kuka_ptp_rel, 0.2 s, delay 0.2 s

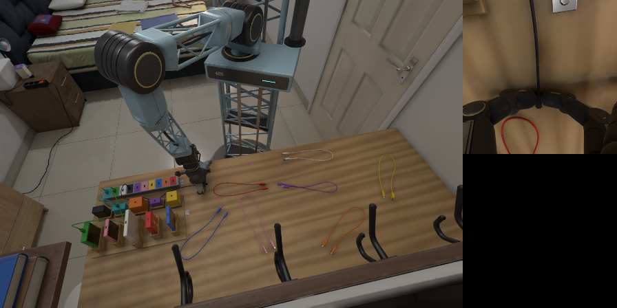R joints 14 72 -2 122 140 11 5, 446 -88 4, -6 11 -99, -95 -33 3, 6, tips 0 -17 157, 30 123 158, 0 12 160, -30 124 157. Torso joints 726. Camera 904 253 1016, -54 -21 -81, -31 95 -4

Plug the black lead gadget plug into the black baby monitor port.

PTP_REL {A1 0.05, A2 -0.47, A3 0.07, A4 0.34, A5 -0.10, A6 -0.13, A7 0.07}
GRIP(0.0)
SET_thumb({thumb_x 0.0, thumb_y 1.1, thumb_z 0.1})
SET_index({index_x 0.0, index_y -1.0, index_z 2.0})
SET_ring({ring_x 0.0, ring_y -2.8, ring_z 2.0})
